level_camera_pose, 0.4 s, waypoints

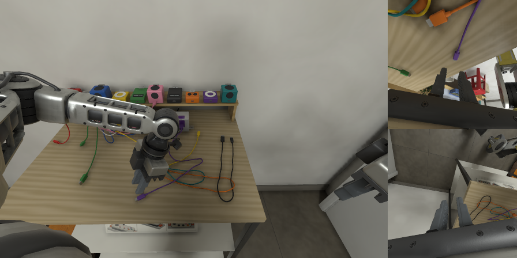R 300 310 165, -8 98 16, -90 0 -44, 19. L -157 439 251, -43 86 -27, 52 0 -85, 24. Base. Head 25 42. Camera 504, 0 67 74, 100 0 0
R575578291492598516410500456019 L461610313457586473552500415024 B500500500 E500500

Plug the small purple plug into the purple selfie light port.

L462622313457586473554500416024
